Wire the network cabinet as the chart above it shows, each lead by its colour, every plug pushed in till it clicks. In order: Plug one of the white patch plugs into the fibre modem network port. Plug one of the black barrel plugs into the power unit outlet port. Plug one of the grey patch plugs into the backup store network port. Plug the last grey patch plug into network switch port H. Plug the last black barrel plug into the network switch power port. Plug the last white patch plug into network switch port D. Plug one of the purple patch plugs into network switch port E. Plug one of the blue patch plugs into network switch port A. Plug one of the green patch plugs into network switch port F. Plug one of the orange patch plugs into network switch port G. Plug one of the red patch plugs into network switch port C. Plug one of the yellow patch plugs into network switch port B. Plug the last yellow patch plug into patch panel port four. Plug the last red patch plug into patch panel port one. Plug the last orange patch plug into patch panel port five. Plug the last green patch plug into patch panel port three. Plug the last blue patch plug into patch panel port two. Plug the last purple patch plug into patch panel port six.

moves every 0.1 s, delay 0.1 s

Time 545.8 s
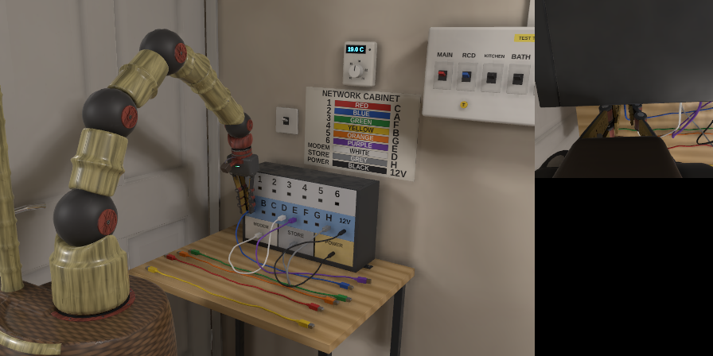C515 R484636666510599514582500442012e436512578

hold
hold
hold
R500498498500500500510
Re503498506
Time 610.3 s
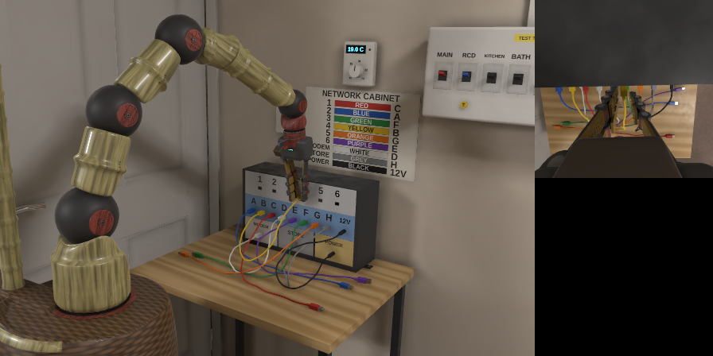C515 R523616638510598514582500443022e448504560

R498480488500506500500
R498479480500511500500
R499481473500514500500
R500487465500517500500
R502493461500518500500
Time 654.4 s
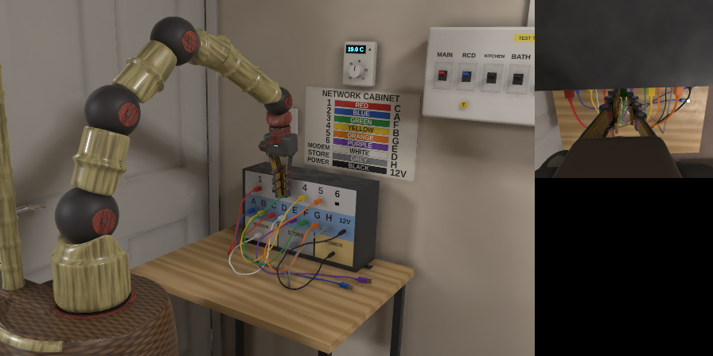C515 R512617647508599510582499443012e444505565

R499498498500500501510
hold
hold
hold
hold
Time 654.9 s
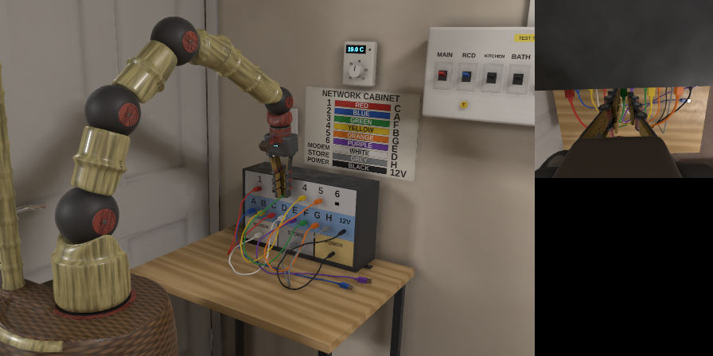C515 R512617646507599510582500443015e445505565

hold
R499497499
R499494498
R499488494500502499500
R499482489500505499500
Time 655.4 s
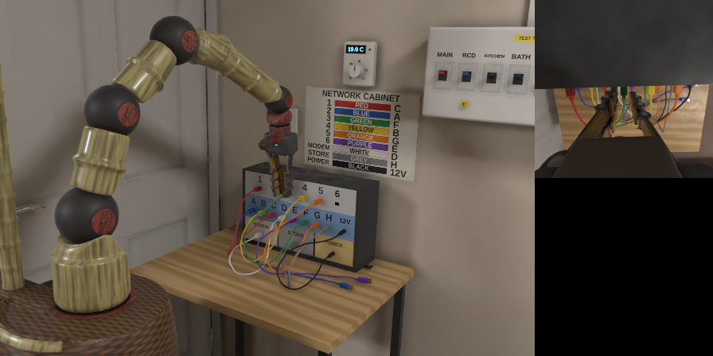C515 R512615646507599510582500443022e444505565

R501479482501509500500
R504480475501513500500
R509485468500517500500
R513491463500518500500
R517497461500519500500
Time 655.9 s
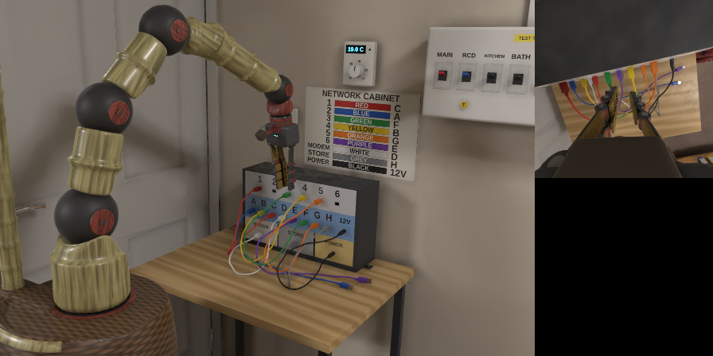C515 R514607636510599509570500429022e441499557

R520498461500519500500
R523499462500520500500
R526498463500520500500
R527499465500519499500
R528500468499519499500
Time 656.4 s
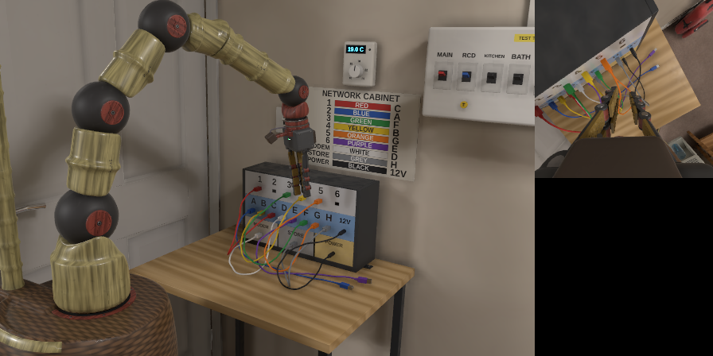C515 R526607615513599506538501408022e442497549

R528504471499519499500
R527510474500519499500
R524518477500519499500
R520525481500520499500
R518531484499520499500
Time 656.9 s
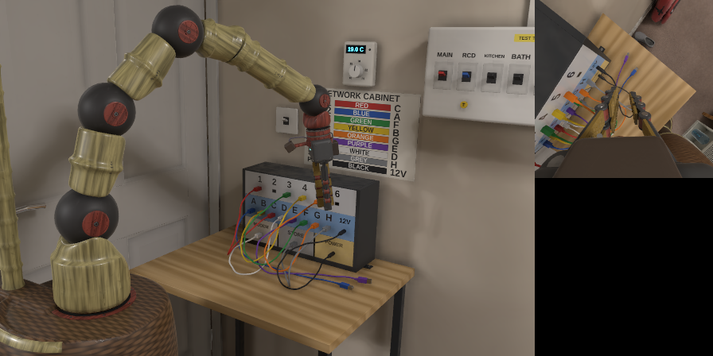C515 R541613601515599501504500400022e449500547

R517534487500519499500
R516537488500519499500
R514538489500519499500
R512538490500519498500
R511538491500519498500
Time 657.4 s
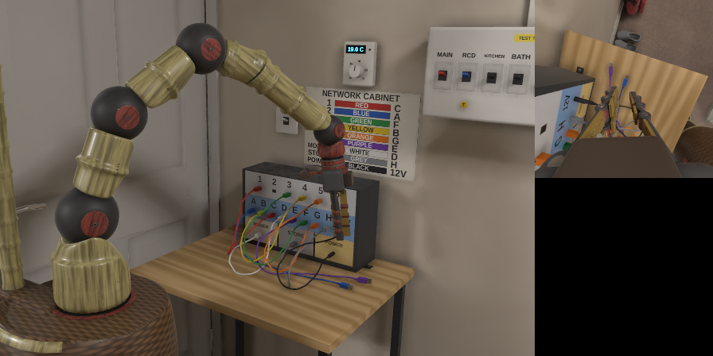C515 R549630595514599496473500404022e461509551

R510539492500518499500
R509538493500517499500
R507534495500514499500
R504528496500511499500
R502520497500507499500
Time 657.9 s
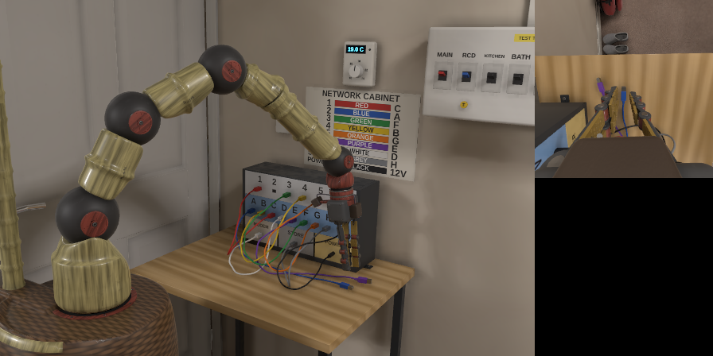C515 R555651591513599491444500417022e472520555

R501512498
R500504500
R499500500500500499500
hold
hold
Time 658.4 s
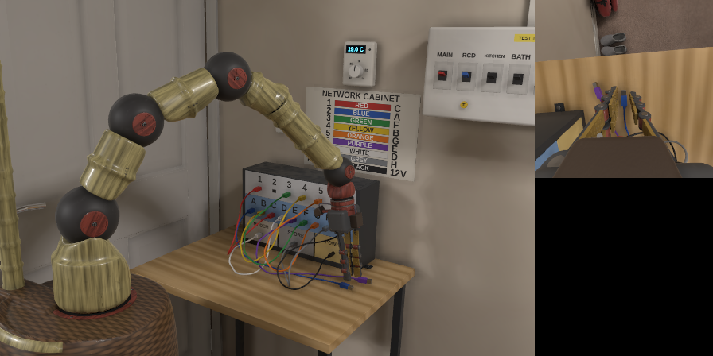C515 R556658591514599490439500421022e474524557

hold
hold
hold
R498498500
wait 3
R499503501
R498508502499499500500
R494513504
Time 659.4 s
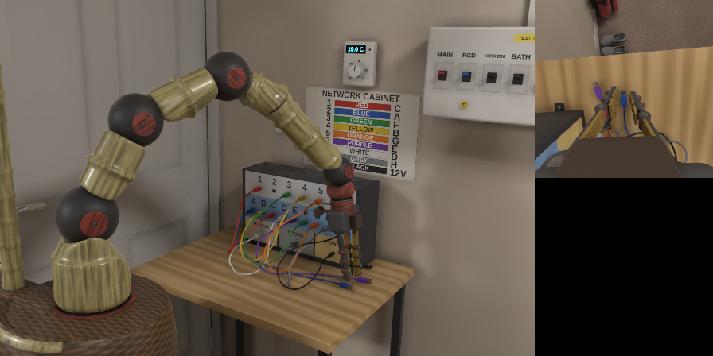C515 R556658591514599490439501421022e474524557

R491513507
R486510509
R484504510
R488502507
R494502504
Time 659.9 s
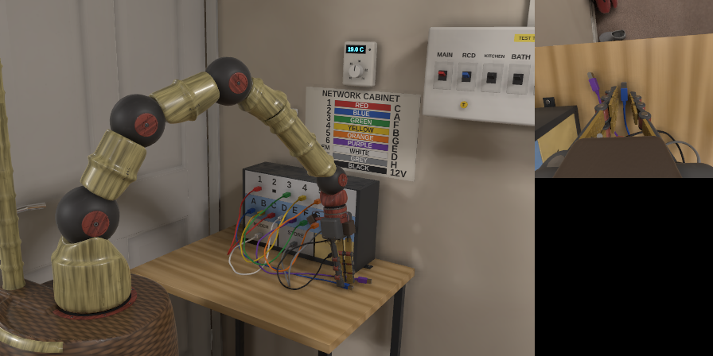C515 R552664594514598489440500420022e474527560

hold
hold
hold
R499498499500500500477
hold
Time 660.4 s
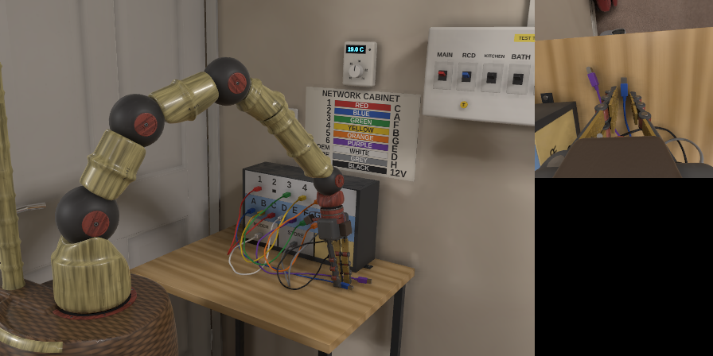C515 R550665596514598489440500420022e474527561

hold
hold
hold
hold
hold
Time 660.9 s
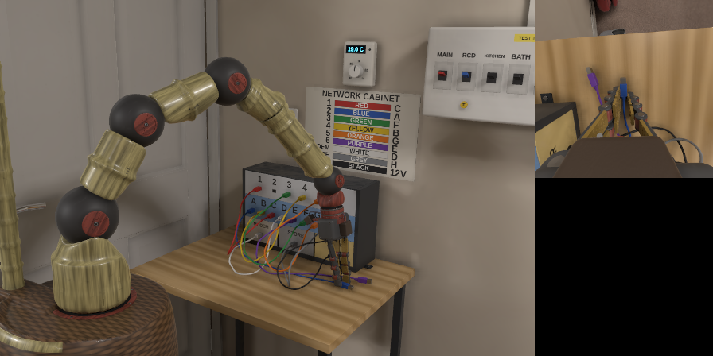C515 R550665596514598489440500420013e474527561

hold
hold
R498495500
R498491499
R495485493500498500500
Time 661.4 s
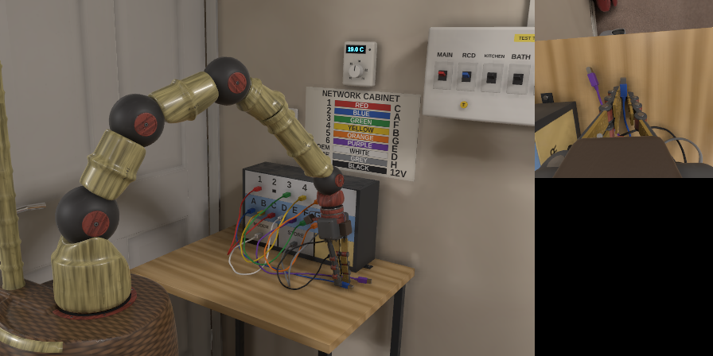C515 R550665596514598489440500420012e474527561

R492481486500495500500
R486478475500491500500
R481479466500488500500
R477481457500486500500
R475482454500484501500
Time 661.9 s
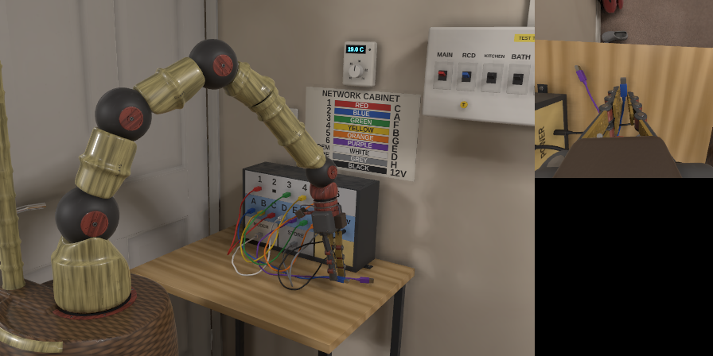C515 R544656584516598492452501412012e467517553

R475480457499483501500
R476476464499483501500
R479469478499483500500
R482462493499483500500
R484456511499483501500
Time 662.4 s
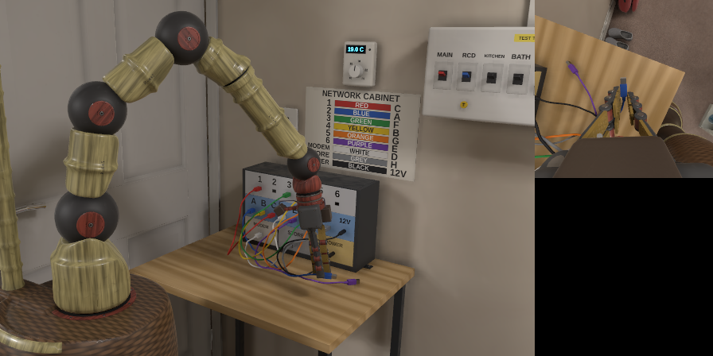C515 R532644567518598497481501402012e453503539

R483455523499483501500
R481457532499483501500
R478460537500483501500
R476465541500482501500
R473471543501482500500
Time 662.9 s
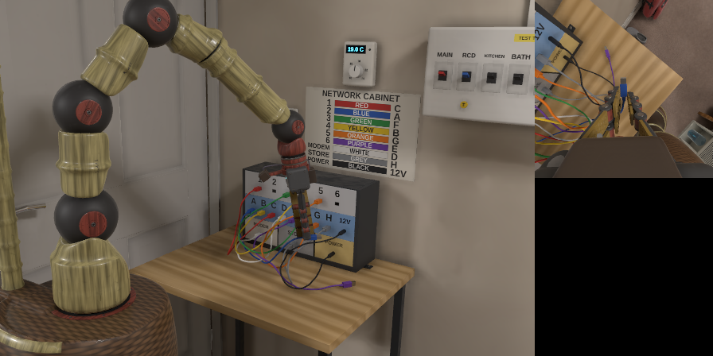C515 R523623580518598501511499401012e438494536

R473475546501482500500
R472478548501483501500
R472480549500483501500
R473481550500482501500
R474483550501482501500
